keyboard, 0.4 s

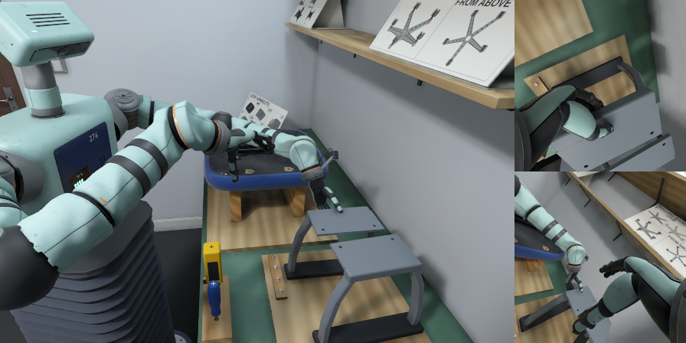R -11 314 606, 31 92 25, 72 -40 57, 81, tips 13 -10 103, 20 89 104, 5 90 105. L 225 526 714, 52 22 -83, 10 -97 -20, 18, tips 12 -26 104, 19 -57 104, 3 -57 103. Base. Camera 767, 0 48 88, 100 0 0

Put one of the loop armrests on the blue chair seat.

R> d1 L> d1 r18 x15
